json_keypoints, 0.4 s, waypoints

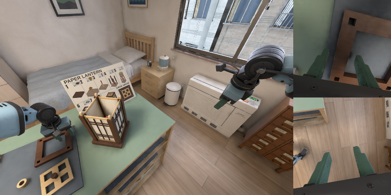R 476 -328 284, 25 -1 -97, 69 -70 19, 44. L 470 442 42, 0 -1 -100, -51 86 -1, 50. Base. Camera 148 -2 606, 75 -2 -66, -2 -100 0
{"right": {"points": [446.0, -326.8, 400.2, 454.5, -305.3, 278.2, 498.4, -350.2, 290.1]}, "left": {"points": [469.7, 443.2, 161.6, 451.8, 472.3, 41.4, 487.7, 412.3, 41.9]}, "base": [0.0, 0.0, 0.000]}

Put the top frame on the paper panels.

{"right": {"points": [446.0, -326.9, 400.1, 454.5, -305.4, 278.1, 498.5, -350.3, 290.0]}, "left": {"points": [469.6, 443.4, 147.8, 452.1, 472.6, 27.6, 487.5, 412.3, 28.1]}, "base": [0.0, 0.1, 0.000]}
